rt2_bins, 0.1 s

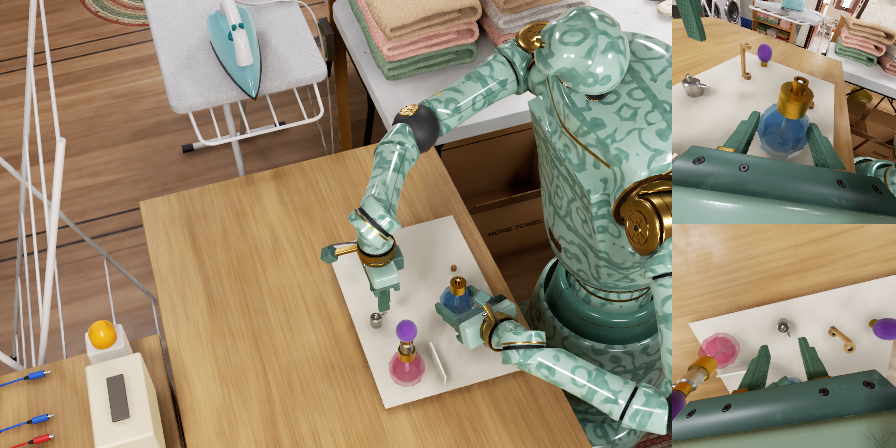R 566 87 99, -1 0 -100, 1 -100 0, 40. L 416 103 37, 23 -90 -38, -97 -25 0, 65. Camera 847 1086 1479, -14 -65 -75, -96 28 -6

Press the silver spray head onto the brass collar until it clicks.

0 129 128 120 128 128 134 162 128 128 128 128 128 128 128
